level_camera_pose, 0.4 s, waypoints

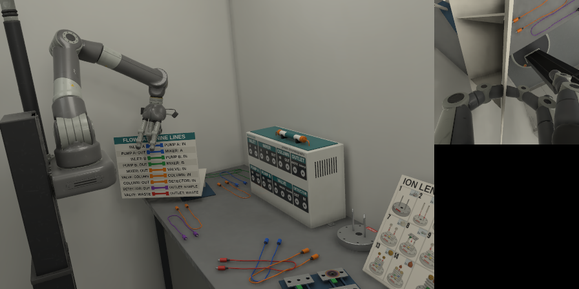R -331 401 1733, -21 97 -9, -16 -12 -98, 0, tips 0 -16 157, 30 95 176, 0 4 159, -30 95 176. Base. Camera 689, -3 25 97, 99 11 0
R417600683479597491484488402000t500500500i500500500m500500500r500500500 B500500500

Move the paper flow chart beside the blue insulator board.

R416600684479597491486488402000t500514492i500501500m500477482r500501500
